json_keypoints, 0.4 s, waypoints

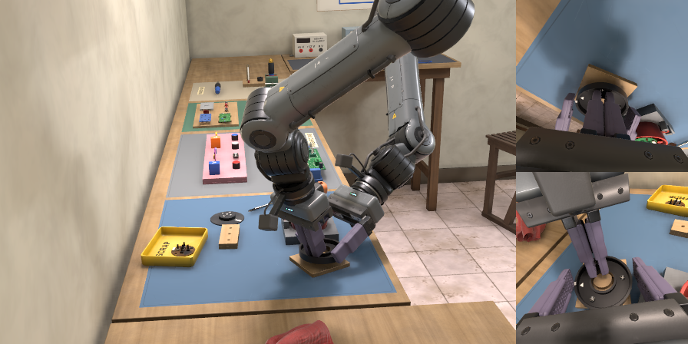R 342 150 36, 73 46 -50, 53 -85 0, 89. L 355 165 38, -27 -22 -94, 62 -78 0, 6. Base. Camera 506 1176 544, -5 -94 -33, -100 7 -4
{"right": {"points": [254.1, 95.3, 96.2, 313.3, 196.5, 36.1, 370.8, 104.3, 35.8]}, "left": {"points": [388.0, 190.9, 150.7, 363.2, 154.9, 38.2, 347.0, 175.3, 38.3]}, "base": [0.0, 0.0, 0.000]}

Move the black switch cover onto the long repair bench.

{"right": {"points": [253.9, 95.2, 96.2, 313.1, 196.3, 36.0, 370.6, 104.2, 35.8]}, "left": {"points": [386.4, 190.2, 149.8, 362.9, 154.0, 37.0, 345.4, 175.9, 37.1]}, "base": [0.4, 0.5, 0.000]}
